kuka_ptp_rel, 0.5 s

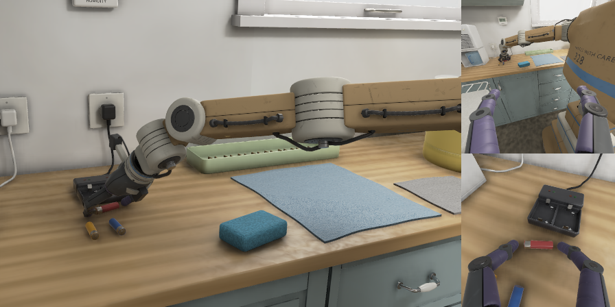R joints 88 26 115 26 26 26 -3, 521 -759 14, 22 -68 -70, -95 -30 0, 65, tips 0 -41 146, 0 41 146. L joints 57 49 -31 116 -62 41 156, 313 101 218, -22 -95 -23, -97 23 -1, 126, tips 0 75 146, 0 -74 147. Torso joints 455. Camera 739 160 411, -44 -85 -29, -89 45 4

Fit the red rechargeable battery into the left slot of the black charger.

R: GRIP(55.1)
R: SET_thumb({thumb_x 0.0, thumb_y 5.0, thumb_z 0.0})
R: SET_index({index_x 0.0, index_y -4.9, index_z 0.8})
